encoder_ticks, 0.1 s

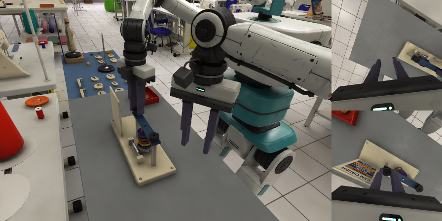R joints 120 17 -121 88 -60 72 38, 484 -77 149, 1 0 -100, -35 94 0, 28. L joints 103 46 -85 105 -77 102 -85, 434 206 206, 0 1 -100, 57 -82 0, 44. Torso joints 342. Base. Camera 673 502 532, -39 -75 -54, -90 44 4
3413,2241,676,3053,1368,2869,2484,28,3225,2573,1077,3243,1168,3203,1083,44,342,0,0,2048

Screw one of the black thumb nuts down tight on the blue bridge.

3439,2226,633,3053,1412,2839,2770,0,3225,2572,1077,3244,1168,3202,1084,44,343,0,0,2048
